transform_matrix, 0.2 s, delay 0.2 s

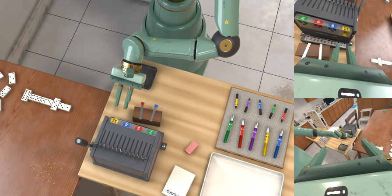R 379 -96 383, 27 90 -33, 95 -31 -9, 110. L 531 330 88, 66 41 -62, 54 -84 1, 22. Camera 785 836 1361, -24 -34 -91, -79 62 -2
right matrix: 0.185 0.945 0.269 0.379 0.290 -0.314 0.904 -0.096 0.939 -0.089 -0.333 0.383; gripper: 0.110
left matrix: 0.521 0.537 0.663 0.531 0.344 -0.843 0.413 0.330 0.781 0.013 -0.624 0.088; gripper: 0.022

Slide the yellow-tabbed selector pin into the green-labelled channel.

right matrix: 0.184 0.945 0.269 0.379 0.290 -0.314 0.904 -0.096 0.939 -0.088 -0.332 0.383
left matrix: 0.518 0.540 0.663 0.538 0.344 -0.841 0.417 0.335 0.783 0.012 -0.622 0.085
